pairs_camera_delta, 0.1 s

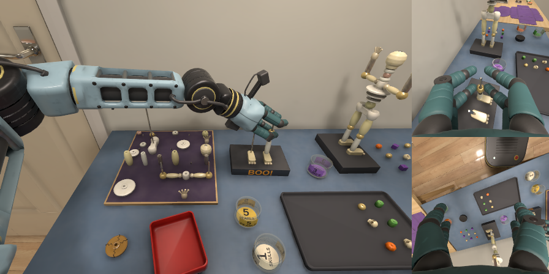R 375 5 163, 0 80 61, -94 -21 27, 112, tips 19 -66 131, 19 66 131, -19 66 131, -19 -66 131. L 170 -30 489, 83 27 50, 27 58 -77, 11, tips 19 14 131, 19 -14 131, -19 -14 131, -19 14 131. Base. Head 20 37. Camera 402, 0 -80 -61

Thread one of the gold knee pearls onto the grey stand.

R: position x=+0 y=+0 z=+0 rotation rx=+0.0 ry=+0.0 rz=+0.0 index index_x=+0 index_y=+0 index_z=+0 middle middle_x=+0 middle_y=+0 middle_z=+0 ring ring_x=+0 ring_y=+0 ring_z=+0 | L: position x=+0 y=+16 z=+12 rotation rx=-0.1 ry=-0.1 rz=+0.1 grip=-1 thumb thumb_x=+0 thumb_y=+0 thumb_z=+0 index index_x=+0 index_y=+0 index_z=+0 middle middle_x=+0 middle_y=+8 middle_z=-3 ring ring_x=+0 ring_y=-8 ring_z=-3 | base forward=+0 left=+0 turn_left=+0.0
